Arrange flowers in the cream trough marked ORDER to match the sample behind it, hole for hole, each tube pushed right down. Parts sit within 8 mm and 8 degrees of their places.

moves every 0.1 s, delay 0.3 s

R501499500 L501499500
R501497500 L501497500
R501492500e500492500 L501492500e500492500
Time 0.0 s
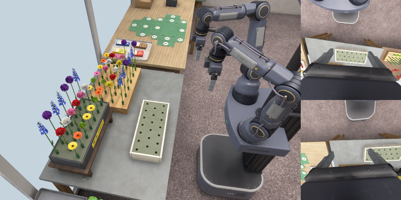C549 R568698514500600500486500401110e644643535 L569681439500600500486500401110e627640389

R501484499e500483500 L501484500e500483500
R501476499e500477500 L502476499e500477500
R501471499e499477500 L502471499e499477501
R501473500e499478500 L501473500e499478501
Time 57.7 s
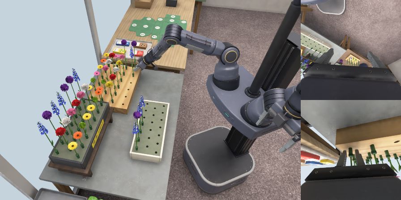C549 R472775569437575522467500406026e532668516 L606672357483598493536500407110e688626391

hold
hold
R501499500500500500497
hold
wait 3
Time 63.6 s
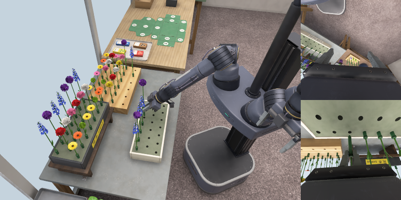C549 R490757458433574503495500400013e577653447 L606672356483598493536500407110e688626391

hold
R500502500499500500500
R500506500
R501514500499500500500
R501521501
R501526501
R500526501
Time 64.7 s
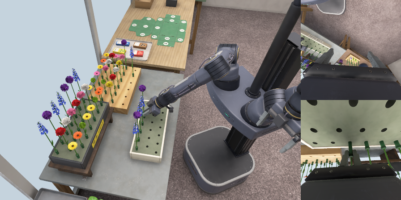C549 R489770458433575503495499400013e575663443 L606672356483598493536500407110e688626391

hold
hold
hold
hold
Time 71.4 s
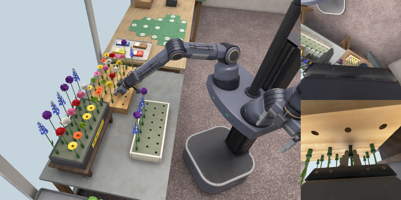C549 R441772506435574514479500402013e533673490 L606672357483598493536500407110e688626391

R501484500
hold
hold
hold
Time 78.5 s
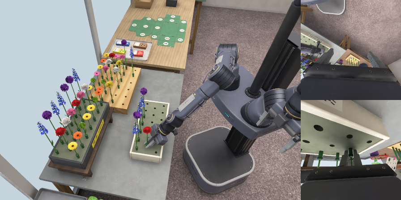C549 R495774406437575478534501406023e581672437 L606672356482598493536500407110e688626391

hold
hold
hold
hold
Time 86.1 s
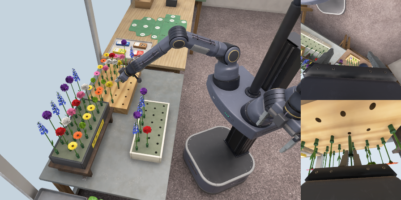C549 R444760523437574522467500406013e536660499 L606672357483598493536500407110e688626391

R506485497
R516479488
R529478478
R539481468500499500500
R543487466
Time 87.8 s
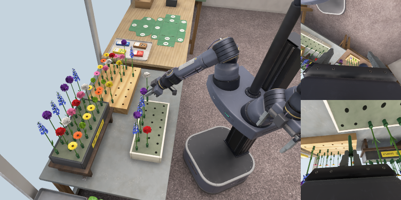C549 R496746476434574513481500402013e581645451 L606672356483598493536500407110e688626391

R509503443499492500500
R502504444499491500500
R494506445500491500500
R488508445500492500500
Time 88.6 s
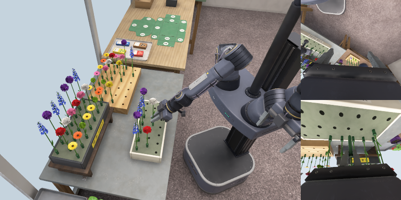C549 R501750431433574498503500400013e594649443 L606672356483598493536500407110e688626391

R499509498500499500500
hold
hold
hold
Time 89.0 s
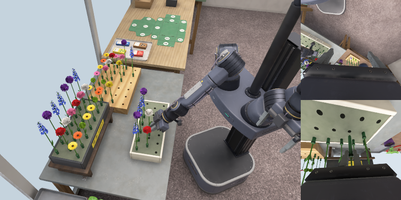C549 R497757421433574494509500400013e588656441 L606672356483598493536500407110e688626391

R500499501
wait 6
R500498502
hold
hold
hold
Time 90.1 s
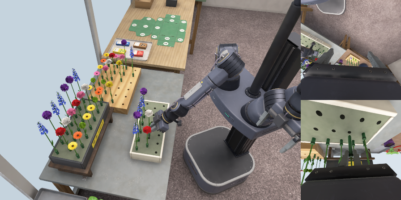C549 R497757421433574494509500400013e588657440 L606672356483598493536500407110e688626391

R500502502499500500500
R500506502
R500514502499500500500
R500521501
R500526501
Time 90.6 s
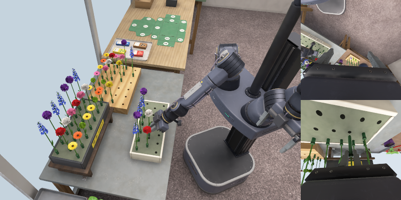C549 R497758421433574494509499400013e588657440 L606672356483598493536500407110e688626391

R501526500
R501523501
R501519501
R500512501
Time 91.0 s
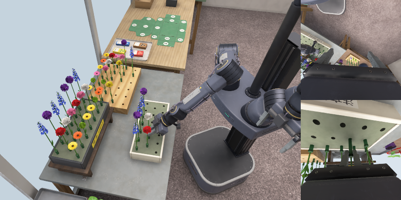C549 R496767421433574494509499400013e588664437 L606672356483598493536500407110e688626391

R500506501500500500512
hold
hold
R501500501
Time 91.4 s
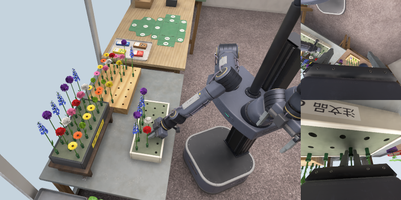C549 R496774421433574493509499400014e588672434 L606672356483598493536500407110e688626391

hold
hold
hold
hold
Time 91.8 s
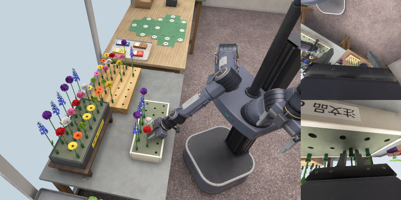C549 R497774421433574494509499400025e588673434 L606672356483598493536500407110e688626391

hold
R505494502
R511487502
R521476503
R527467505
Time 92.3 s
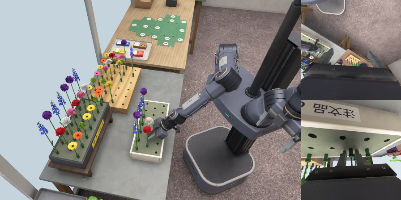C549 R497774421433574494509499400025e588673434 L606672356483598493536500407110e688626391

R527458510499501500500
R520454515499503501500
R511450521500505502500
R504449526500506502500
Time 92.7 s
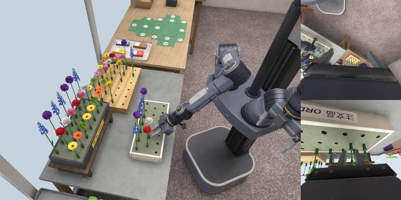C549 R505764422433574493509499400025e595664435 L607672356483598493536500407110e688626391

R498449529500506502500e504457530
R495450529499506502500e502460532
R492449530499507503500e503464532
R490452531500508503500e503470531
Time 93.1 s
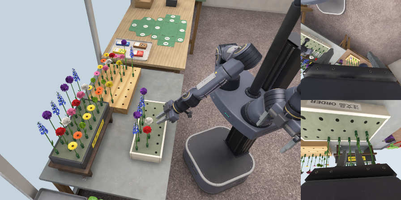C549 R509744431431573497502498400025e603648443 L606672356483598493536500407110e688626391

R487454534500508503500e501474530
R483456537500508503500
R479463540499509503500
R474468543500509503500
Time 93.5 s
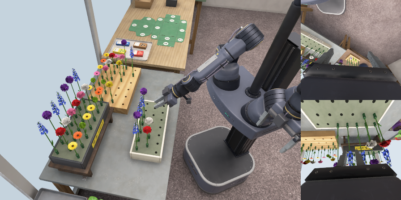C549 R506724443429570503493497400025e604632456 L606672356483598493536500407110e688626391

R470480544500509503500
R466491544500509503500
R464503545501510502500
R465513543501509502500
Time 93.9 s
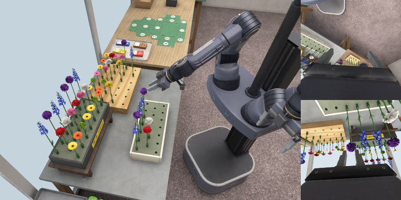C549 R497709459427567512481496402025e602624467 L606672356483598493536500407110e688626391

R466520540501508501500
R467525538501507501500
R468529537500506500500
R468532536500506500500
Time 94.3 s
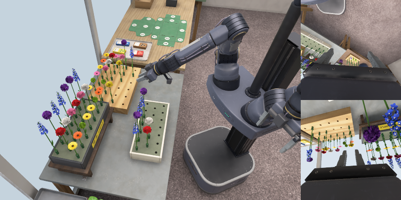C549 R482712477427565522468497405025e590627467 L606672356482598493536500407110e688626391

R469534536500506500500
R470536533501506500500
R471537532501505500500
R471538531500505500500
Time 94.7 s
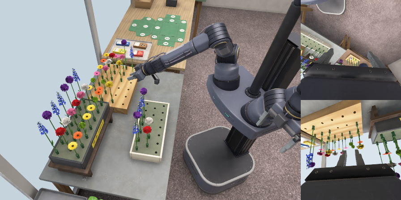C549 R469724491430565529459497409025e573636465 L606672356482598493536500407110e688626391

R471538530500505500500
R470539529500505500500
R470540527500504500500
R470540526501504500500
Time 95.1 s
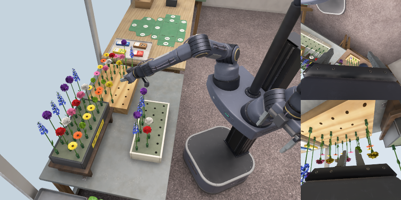C549 R456740504433565535452498412025e556651466 L606672356482598493536500407110e688626391

R471537524501504501500e471543522
R473534521501504501500e476540523
R480525516e482531520
R487515509500501500500e490520513
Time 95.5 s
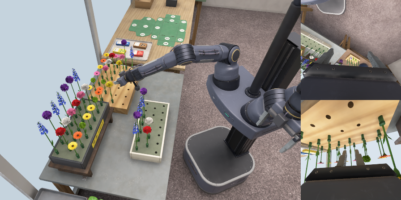C549 R444756516436565540447500415025e542668472 L606672357482598493536500407110e688626391

R494505504
R498501501
hold
hold
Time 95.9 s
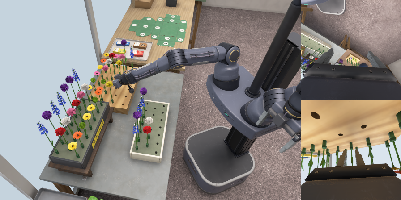C549 R436766521437565543444500417025e534681480 L606672357483598493536500407110e688626391

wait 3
R501498500
hold
R501499500
hold
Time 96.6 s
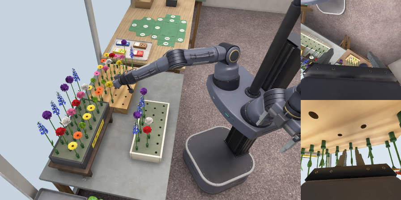C549 R436766521437565543444500417025e534681481 L606672357483598493536500407110e688626391

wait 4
R494506505
R487513509
R483518513
R483518512500500500490
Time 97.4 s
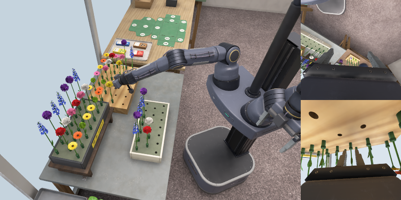C549 R436766521437564543444500417025e534681481 L606672357483598493536500407110e688626391

R487513510
R493507506
R498502502
R500500501
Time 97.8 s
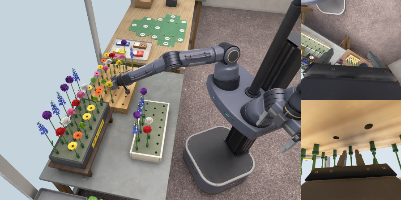C549 R429773526437565543443500417025e530690489 L606672357483598493536500407110e688626391

hold
hold
hold
hold
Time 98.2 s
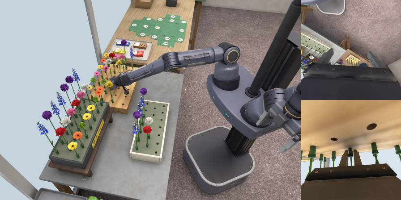C549 R427775527437564543444500417015e529694491 L606672357483598493536500407110e688626391

R501499500500500500497
hold
hold
hold
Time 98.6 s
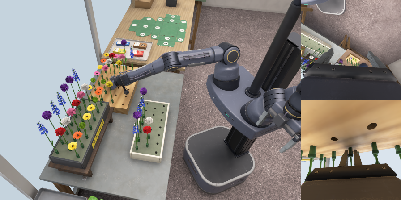C549 R427775527437565543444500417015e529694492 L606672357483598493536500407110e688626391

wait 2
R501495501
R501486501
R501475500
R501468500
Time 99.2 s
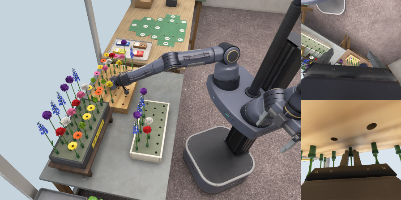C549 R427775527437565543444500417013e529694492 L606672357483598493536500407110e688626391

R501469500
R501475501
R501485500
R500492500
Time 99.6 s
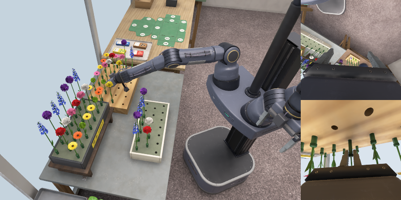C549 R427764527437564543444500417013e530684491 L606672357483598493536500407110e688626391

hold
hold
hold
hold
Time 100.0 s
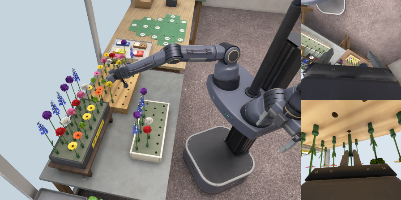C549 R427759527437565543444500417013e531681491 L606672357483598493536500407110e688626391

R502493500500499501500
R504485497500497501500
R511478490500492500500
R519476484500487500500
R525479479500483500500
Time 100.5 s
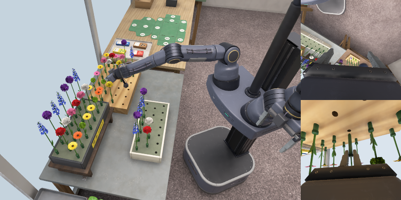C549 R427758527436564542445500417013e531680491 L606672357483598493536500407110e688626391

R529484476500481500500
R533489474500481500500
R537491474500481500500
R541493471500481500500
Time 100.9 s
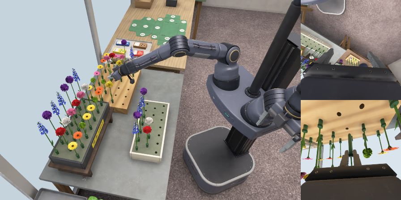C549 R435749519429564529462500408013e536666487 L606672357483598493536500407110e688626391

R544494470500481500500e523480480
R547495469500483500500e524484477
R548497470500486499500e525486477
R549499468500488499500e526489475
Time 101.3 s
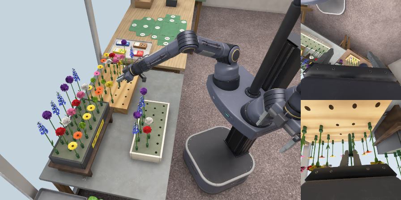C549 R451746507424564509489500401013e545654480 L606672357483598493536500407110e688626391

R549500467500489500500e527491475
R548501467500491500500e529494473
R547501466500493500500e532496472
R545501464499494500500e535498471
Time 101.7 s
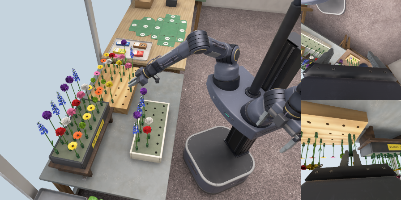C549 R470745494424564494508500400013e555648470 L606672357483598493536500407110e688626391

R544502462499495500500e538500471
R541503460500496500500e542502471
R536503457500497500500e545503473
R529504452500498500500e545506475
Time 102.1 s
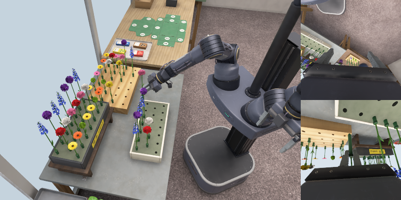C549 R489745480424564486518500402013e568646458 L606672356483598493536500407110e688626391

R522505449e543509478
R510506447e534513481
R500509447e523517484
R491514452e510521485
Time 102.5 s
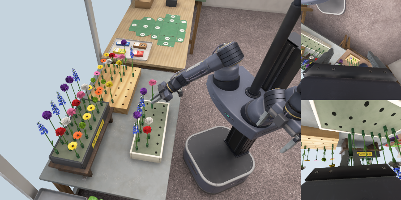C549 R503747458425564483522500402013e591649444 L606672356483598493536500407110e688626391

R487517459e500525487
R489518474e497523489
R494515487e498518492
R498508497e500510495
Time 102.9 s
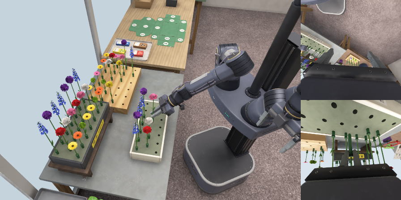C549 R501751440425564483522500402013e597655439 L606672356483598493536500407110e688626391

hold
hold
hold
hold
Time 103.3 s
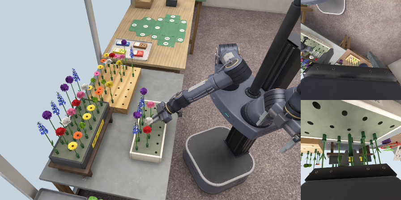C549 R499757434425564483522500402013e596662436 L606672356483598493536500407110e688626391

hold
R500500502
hold
R500499502
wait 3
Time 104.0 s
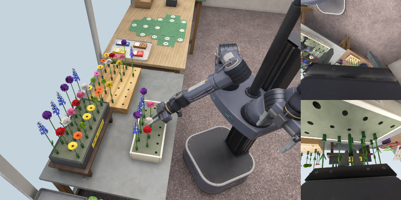C549 R499757434425564483522500402013e596662435 L606672356483598493536500407110e688626391

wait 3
R501503501499500499500
R501507501
R501514501
R502521500
R501526501
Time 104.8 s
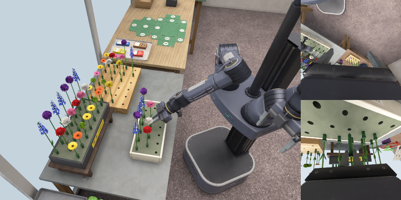C549 R499757434425564483522500402013e595662436 L606672356483598493536500407110e688626391

R501527501
R500524501
R501519501
R501511501
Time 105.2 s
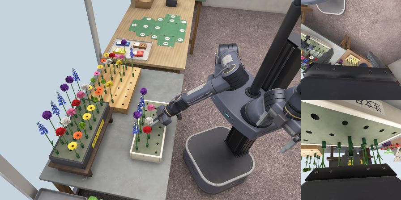C549 R499765434426565483522499402013e594669433 L606672356483598493536500407110e688626391

R501506501500500500513
R500502501
hold
hold
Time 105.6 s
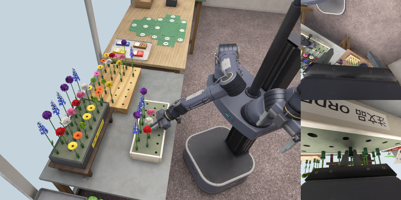C549 R499773434426564483522499402013e593678431 L606672356483598493536500407110e688626391

hold
hold
hold
R506494502
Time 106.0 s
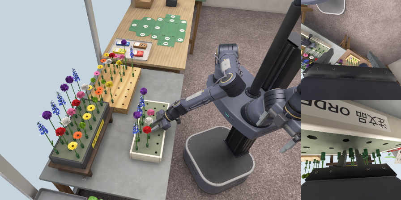C549 R499774434426565483522499402026e593678431 L606672356483598493536500407110e688626391

R512489504
R522480506
R528475510500501499500e526475503
R525475518502502497500
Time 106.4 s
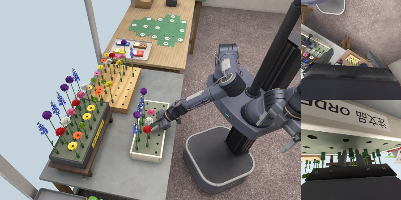C549 R500774434426565483522499402026e594678431 L606672356483598493536500407110e688626391

R514481528505503494500
R499489541507504491500
R489494551508506488500
R482496557509506487500
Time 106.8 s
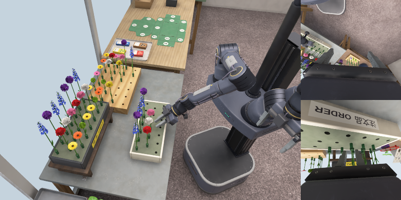C549 R509765438427566484521500402026e602668432 L607672356482598493536500407110e688626391

R478497555507505488500
R473498552505504490500
R469498549504503492500
R464498546502502494500
